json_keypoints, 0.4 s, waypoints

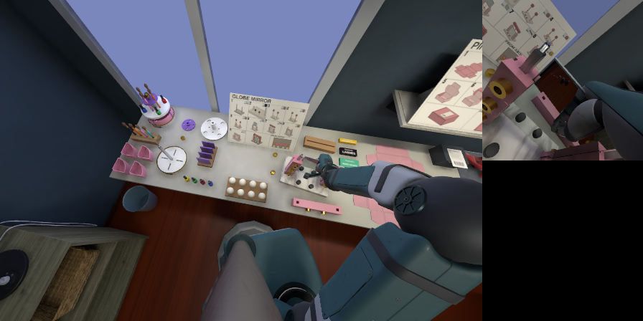R 362 435 185, 13 1 -99, 48 88 7, 0, tips 15 38 124, 24 53 125, 6 53 125. Base. Head 80 67. Camera -50 231 913, 7 38 -92, 99 -17 0
{"arm": {"points": [346.4, 433.1, 304.0, 357.0, 426.0, 184.2, 366.5, 443.5, 185.7], "thumb": [15.4, 38.0, 124.0], "index": [23.9, 52.7, 125.4], "middle": [5.7, 52.7, 125.2]}, "base": [0.0, 0.0, 0.000], "head": [1.398, 1.169]}

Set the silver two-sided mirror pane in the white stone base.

{"arm": {"points": [346.4, 434.1, 262.0, 357.1, 426.6, 142.2, 366.5, 444.6, 143.7], "thumb": [17.8, 56.0, 117.1], "index": [21.2, 42.4, 120.9], "middle": [6.1, 45.0, 121.2]}, "base": [0.2, 0.0, 0.000], "head": [1.397, 1.169]}
